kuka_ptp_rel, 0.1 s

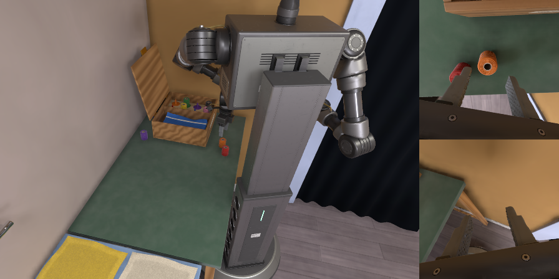R joints -33 14 -3 134 -13 -54 16, 341 -249 188, 68 13 -72, 20 -98 2, 50. L joints 64 8 -120 113 -69 -37 -111, 278 95 107, 0 0 -100, 81 -59 0, 53. Torso joints 941. Base. Camera -757 387 969, 74 -16 -65, -16 -99 6

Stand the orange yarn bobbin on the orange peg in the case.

R: PTP_REL {A1 0.01, A2 0.05, A3 0.00, A4 -0.01, A5 -0.03, A6 0.01, A7 0.07}
L: PTP_REL {A1 -0.03, A2 -0.11, A3 -0.03, A4 -0.09, A5 -0.01, A6 0.05, A7 -0.13}
